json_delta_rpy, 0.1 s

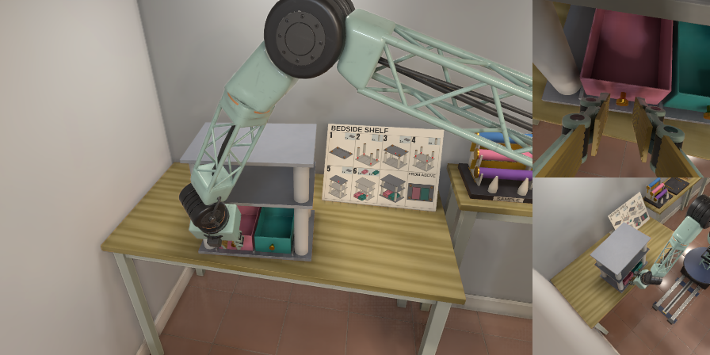R 907 -323 78, 5 -53 -85, -100 -9 0, 32. Base. Camera 553 498 876, 22 -81 -54, -97 -23 -5

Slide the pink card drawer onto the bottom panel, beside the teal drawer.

{"arm": {"position": {"x": -1.7, "y": 16.9, "z": 11.2}, "rotation": {"roll": 0.0, "pitch": 0.2, "yaw": 1.0}, "grip": 0.40}}
